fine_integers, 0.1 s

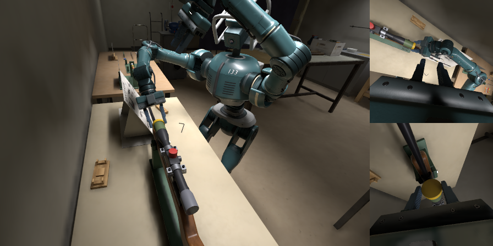R 524 13 216, 8 60 -80, -90 39 20, 49. L 454 33 509, 31 -41 -86, -22 -91 35, 30. Base. Camera 878 524 629, -59 -59 -55, -74 67 7
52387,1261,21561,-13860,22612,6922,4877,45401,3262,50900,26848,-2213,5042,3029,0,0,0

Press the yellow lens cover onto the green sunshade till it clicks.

52237,675,21565,-13848,22597,6900,3881,45391,3167,50922,26856,-2215,5044,3029,-8,-16,-3
